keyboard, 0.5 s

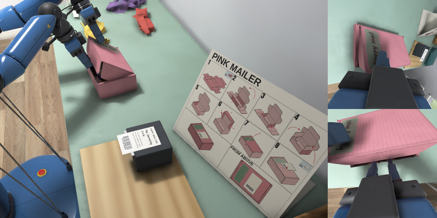R -300 606 924, 34 93 15, 42 0 -91, 32. L -254 558 1011, 44 84 -33, 36 -50 -79, 0. Base. Camera 713, 0 68 73, 100 0 0

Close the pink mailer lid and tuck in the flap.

R> d2 f23 w1 k1 j1 L> a10 f18 s4
